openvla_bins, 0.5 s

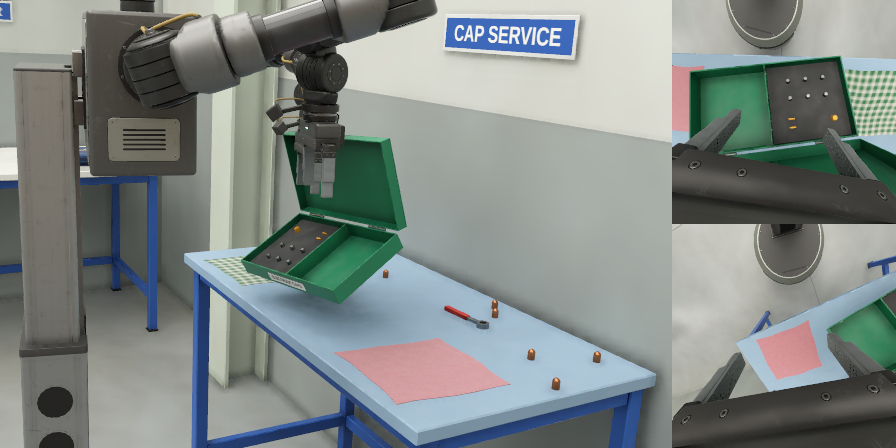R -35 -74 1504, -5 97 23, -31 -23 92, 110. L -67 -94 1901, -7 97 21, -31 -22 92, 110. Base. Camera 659, 5 -97 -23

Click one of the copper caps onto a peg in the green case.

128 128 128 128 128 128 255 128 128 128 128 128 128 255 108 128 128
